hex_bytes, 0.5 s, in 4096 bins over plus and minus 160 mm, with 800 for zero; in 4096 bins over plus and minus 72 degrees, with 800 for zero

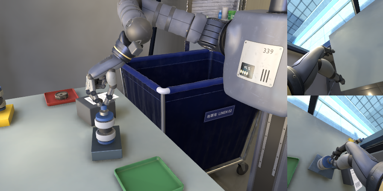R -120 293 656, -3 100 -1, -99 -3 -13, 3, tips 15 37 125, 24 56 126, 6 54 123, -10 40 66, -22 39 60. L 222 235 214, 0 100 0, 85 0 52, 96, tips 15 12 123, 21 -106 124, 4 -106 125, -13 -107 122, -28 -104 102. Base. Camera 465, 0 39 92, 100 1 0

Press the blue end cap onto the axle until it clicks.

8067FE6F5800800800F707FA80B7F48008008007F88218198008008008008008008008008008008008000008008008008008008008008008008008008008008008007FF800801
